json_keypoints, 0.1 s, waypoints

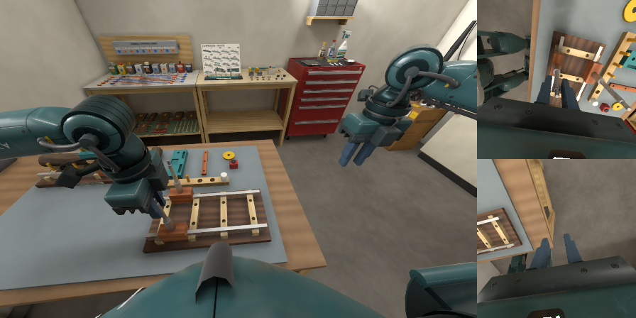R 378 -322 237, 0 0 -100, -2 -100 0, 30. L 316 150 196, 0 0 -100, 100 -2 0, 19. Base. Camera 112 -8 512, 73 -7 -67, -10 -100 0
{"right": {"points": [378.3, -322.8, 357.2, 378.2, -297.6, 237.3, 377.4, -347.2, 237.2]}, "left": {"points": [315.4, 150.7, 315.6, 335.3, 149.9, 195.7, 296.2, 150.5, 195.5]}, "base": [0.0, 0.0, 0.000]}

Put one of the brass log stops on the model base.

{"right": {"points": [377.4, -323.0, 357.4, 378.1, -297.9, 237.5, 377.2, -347.5, 237.3]}, "left": {"points": [315.6, 150.6, 330.1, 335.5, 149.9, 210.2, 296.3, 150.5, 210.1]}, "base": [-0.4, -0.8, 0.000]}
